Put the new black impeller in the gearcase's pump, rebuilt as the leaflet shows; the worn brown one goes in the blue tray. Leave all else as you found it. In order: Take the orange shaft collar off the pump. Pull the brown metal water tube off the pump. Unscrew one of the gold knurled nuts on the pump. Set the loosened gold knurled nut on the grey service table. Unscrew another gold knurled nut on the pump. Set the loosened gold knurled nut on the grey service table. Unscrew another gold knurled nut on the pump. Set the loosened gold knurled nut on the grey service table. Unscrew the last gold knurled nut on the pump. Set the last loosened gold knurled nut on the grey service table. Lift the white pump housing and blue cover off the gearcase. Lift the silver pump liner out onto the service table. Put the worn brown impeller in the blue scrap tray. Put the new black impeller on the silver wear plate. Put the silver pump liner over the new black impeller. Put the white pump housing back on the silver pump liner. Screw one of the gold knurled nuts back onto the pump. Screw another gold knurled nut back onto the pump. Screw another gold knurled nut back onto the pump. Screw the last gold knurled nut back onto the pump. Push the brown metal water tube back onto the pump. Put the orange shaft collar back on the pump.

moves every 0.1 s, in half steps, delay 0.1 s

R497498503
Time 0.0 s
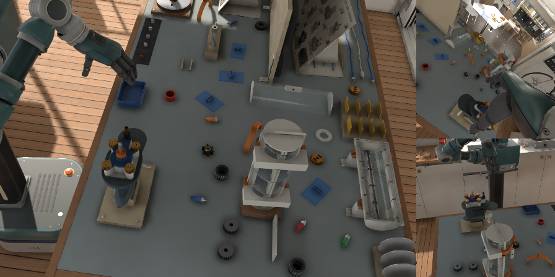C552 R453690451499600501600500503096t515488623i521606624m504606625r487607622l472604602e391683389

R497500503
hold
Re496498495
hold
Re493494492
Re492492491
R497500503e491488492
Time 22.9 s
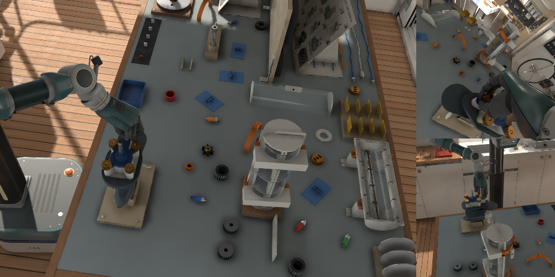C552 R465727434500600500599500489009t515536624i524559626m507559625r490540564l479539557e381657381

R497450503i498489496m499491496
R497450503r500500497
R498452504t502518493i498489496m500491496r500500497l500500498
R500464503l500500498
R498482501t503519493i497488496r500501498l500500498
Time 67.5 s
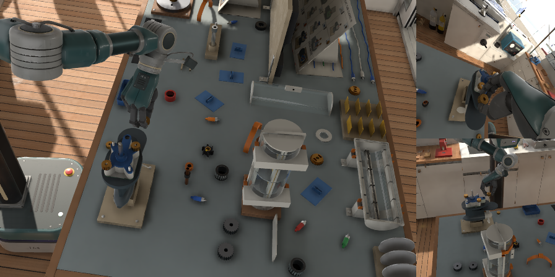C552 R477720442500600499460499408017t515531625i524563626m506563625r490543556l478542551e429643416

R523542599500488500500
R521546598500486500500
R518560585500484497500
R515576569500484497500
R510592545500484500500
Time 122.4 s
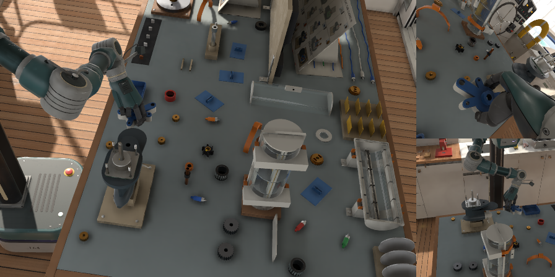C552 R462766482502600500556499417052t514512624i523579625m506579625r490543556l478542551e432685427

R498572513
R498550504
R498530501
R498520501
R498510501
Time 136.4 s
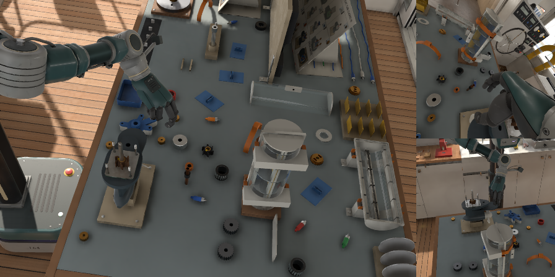C552 R484726450501600500579499439057t515511624i524582625m506583625r490540566l479539560e418645403

R442464421501472502500
R441466416500472500500
R440464419500472500500
R442470424498472501500
R455498439498478501500
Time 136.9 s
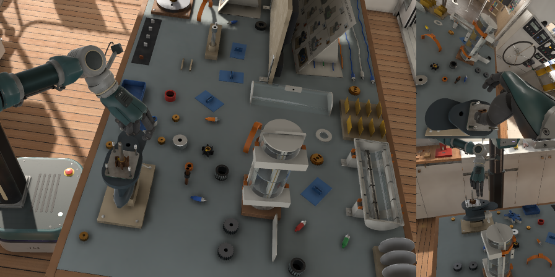C552 R469715427501600500593500462057t515511624i524582625m506583625r490540566l479539560e383652382

R470528460500484500500
R486552481
R495564497
R497568503498500501500
R497564503
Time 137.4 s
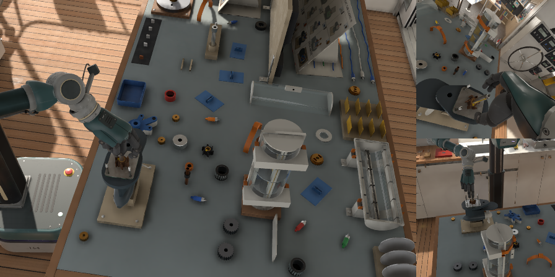C552 R462723417501600500597500474057t515511624i524582625m506583625r490540566l479539560e369660379

R498550501
R497534503
R497516503
hold
R498498501
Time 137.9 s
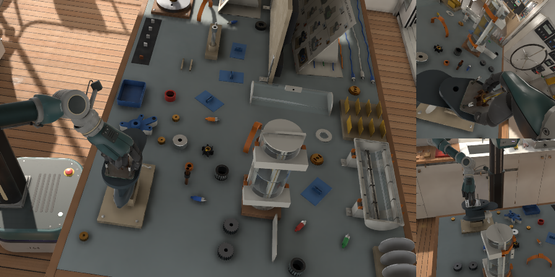C552 R462735417500600500597500474057t515511624i524582625m506583625r490540566l479539560e373659379

hold
hold
hold
R500498500
R502498499
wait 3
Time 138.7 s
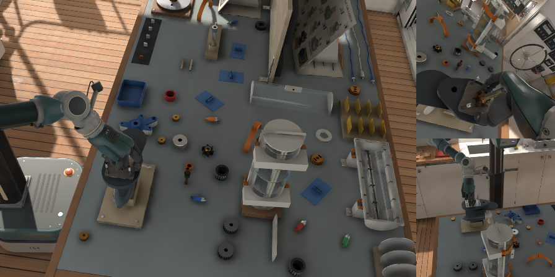C552 R463735416500600500596500474057t515511624i524582625m506583625r490540566l479539560e373659379

Rt500505500i500495500m500495500
R498498501
Rt500505500i500495500m500495500
Rt500504500i500495500m500495500
Rt500504500i500495500m500495500
Rt500504500i500495500m500495500
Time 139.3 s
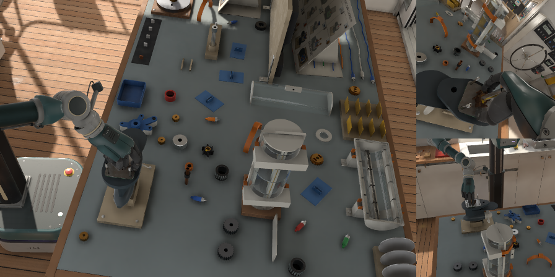C552 R463735416500600500596500474044t515517624i524575625m506575625r490540566l479539560e373659379

Rt500504500i500496500m500495500
Rt500504500i500496500m500495500
Rt500504500i500496500m500495500
Rt500504500i500496500m500495500
Rt500505500i500496500m500495500
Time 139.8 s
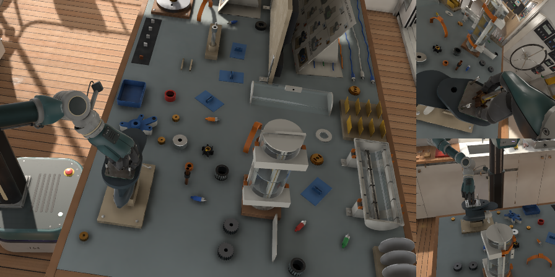C552 R463735416500600500596500474031t515522624i524569625m506568625r490540566l479539560e373659379

Rt500505500i500496500m500495500
Rt500505500i500496500m500494500
Rt499500500i500495500m500494500
Ri499500500m500494500
Rm500494500
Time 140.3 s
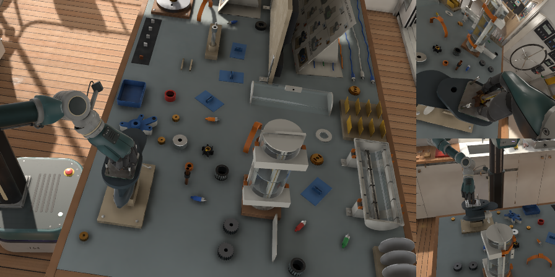C552 R463735416500600500596500474022t515526625i525564626m506560626r490540566l479539560e373659379

Rt500503499i499498499m500498499
Rt501513497i499493498m500496497r500500499l500500499
Rt502522494i499489497m500491495r500500497l500500497
Rt503527491i498486496m500487493l501500497
R497492503t502522493i498488496m499489494r500500497
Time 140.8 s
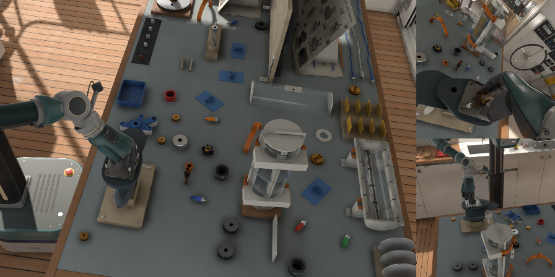C552 R463735416500600500596500474017t515529624i524563625m506558625r490540564l479539558e373659379

R498484504t501517495i499490497m499491496r500500497l501501497
R498470504
R497454503r500500497l500500498
R497444503r500500497l500500498
R497440503
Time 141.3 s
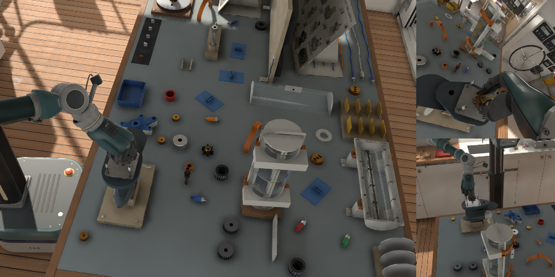C552 R463728416500600500596500474017t515529624i525562625m506558625r490540560l479540554e371659379

R498440504t502519494i498490497m499489495r500501498l500501498
R498438504t502522493i498488496m499488494
R497442503t503524492i497487496m499487494
R497450503r499501499l500501499
R497464503i498488496
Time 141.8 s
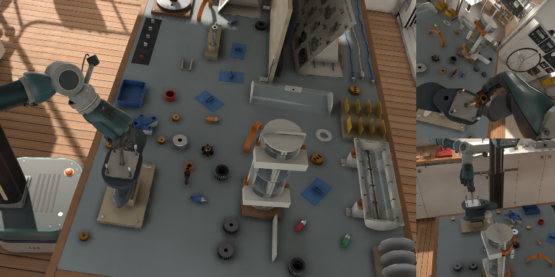C552 R462712416500600500597500474016t515529624i524562625m506557625r491541557l479541552e368659379

Rt503525491r499501499l500501499
Rt502522493i499490497m500490495r500501499
R500500503t502517495i499492498m500492496
Rr500501499
R498494513500504500500i498492497
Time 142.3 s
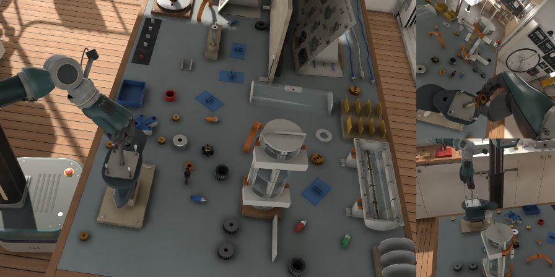C552 R463709416500600500597500474017t515529624i524562626m507558625r490542556l478542551e368659379

R495486528502510499500
R495496555502520499500
R493524580500528500500
R492544594498534501500
R493550599498536501500t502520494i498490497m499490495
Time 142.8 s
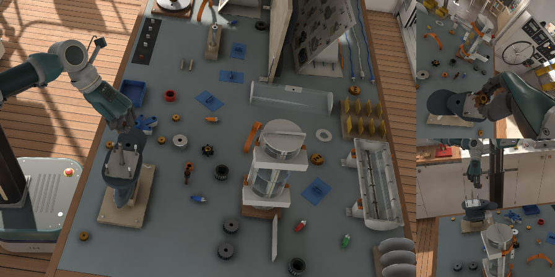C552 R461712429500600500591500458017t515529624i524562625m507558625r490543556l478542551e377656380

R493548599499536498500t502522492i498489496m499489494
R492548597500536497500t502525491i498488496m499488494
R490548596502536499500
R490548596500536500500
R492548597500536500500e608526600
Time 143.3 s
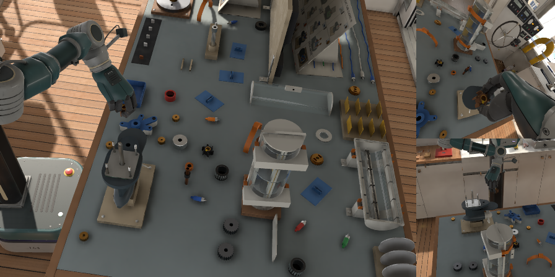C552 R460725455500600500572500430016t515529624i524562625m506557625r490543556l478542551e411653396

R493550599500534500500e595532603
R492548597502534499500e580528608
R490548596502536499500e572510620
R492548594499536498500e561506622
R493548596500536497500e548510625
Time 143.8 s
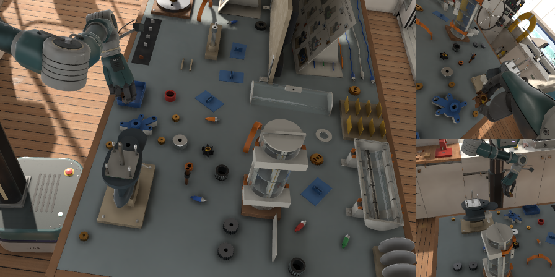C552 R457739481500600500545500411016t515529624i524562625m506557625r490543556l478542551e436660426

R493550596502534499500e533528617
R493548596502534499500
R493548596502534499500
R492550597502534499500
R492550597502534499500
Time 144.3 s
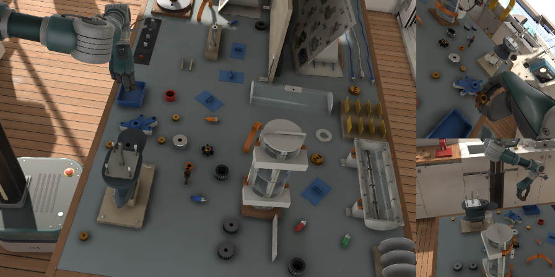C552 R456753507500600500513500401016t515529624i524562625m506557625r490543556l478542551e444669457

R492552594502534499500e478580591
R492554573502526499500e469592564
R495558536502512499500e467584532
R498544507e477556510
R500520497502500499500
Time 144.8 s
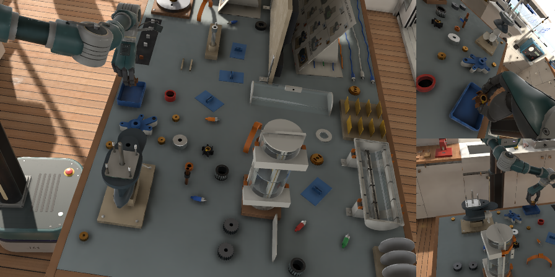C552 R454768525499600500491500400016t515529624i524562625m506557625r490543556l478542551e438690478

R500504497
hold
hold
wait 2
R499498498
hold
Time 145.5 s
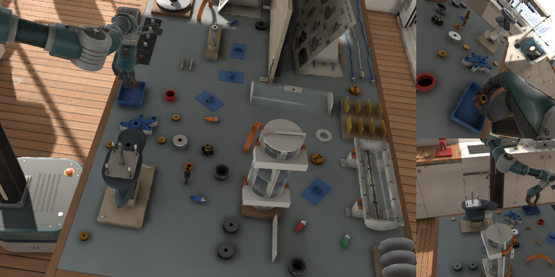C552 R454769525500600500491500400016t515529624i524562625m506557625r490543556l478542551e437693477

R499500498
hold
hold
R491522502499500498500e485528505
R487544503e477546510
R488548505e475544511
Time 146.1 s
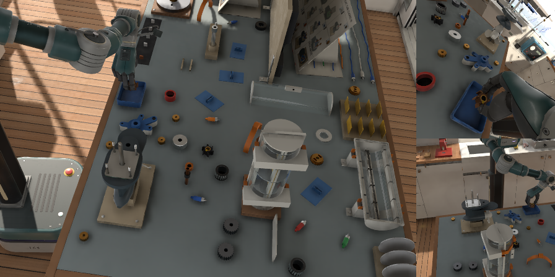C552 R453773524500600500491500400016t515529624i524562625m506557625r490543556l478542551e436695477

R495538504e479534510
R498530501e485524507
R499522498e490514506
R497510500
hold
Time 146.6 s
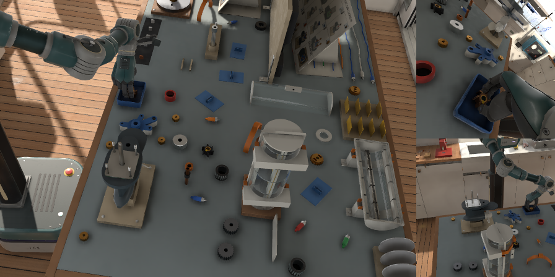C552 R453782525500600500491500400016t515529624i524562625m506557625r490543556l478542551e431704479

hold
Rt501518494i499491497m499491495
Rt500506499i500497500m500497499
Rt500499500i500501500m500501500
Rt500499500i500501500m500501500
Rt500499500i500502500m500502500
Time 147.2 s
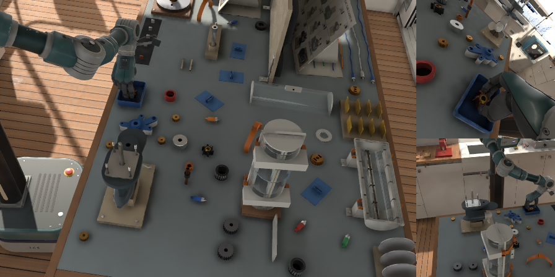C552 R453782525500600500491500400018t514528624i524563626m506558626r490543556l478542551e430704479

Rt500498500i500503500m500502500
R498500501t500495500i500506500m500507500r500499501l500499501
Rt501488499i499513499m500517499r500499502
Rt501485500i499519499m500525498r500500505l501498505
Rt500491500i499518499m500523498r500499504l501499503
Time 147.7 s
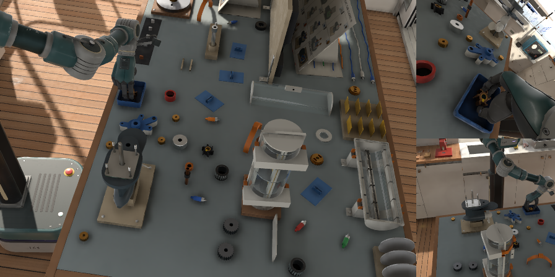C552 R453782525500600500491500400032t515522624i524571625m506567625r490542557l478541552e430704479

Ri499512499m500516499r500499507l501499506
hold
Ri500501500m500504500r500499504l500499504
Ri500494501m500499501r500500502
Ri501492501m500496501
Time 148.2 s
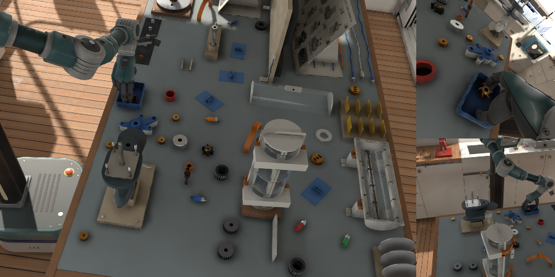C552 R453782525500600500491500400058t515516624i523590624m506587624r490541565l479539559e430704479

Rm500496502r500500501
R498496501i500496500m500496501
R498474501t501505500m500499500
R497450500t501515498i499493500m500494499r500500497l501501498
R499432498t500499500i500499500m500498500r499500500l501500500
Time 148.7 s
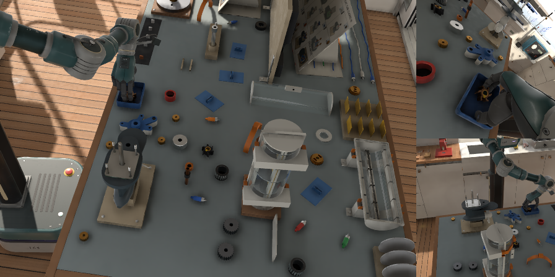C552 R453780525500600500491500400053t515514624i524581625m506582625r490540566l478539560e431703479

R503430495500496500500r500500501
R533454471498480501500l500500501
R562482446498464501500
R576496432498456501500
R577500430498454501500
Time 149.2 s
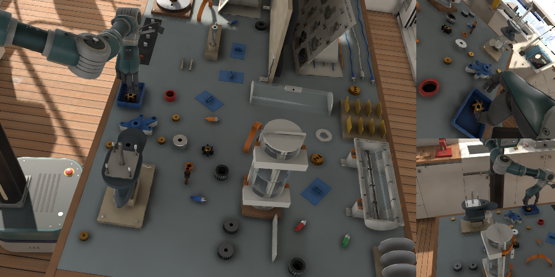C552 R460766519500600500505500400052t515514624i524580625m506580625r490540566l479539560e437694470

R577502430498454501500
R576500432498456501500
R576500432500456500500
R577500433500454500500
R576500432497454500500
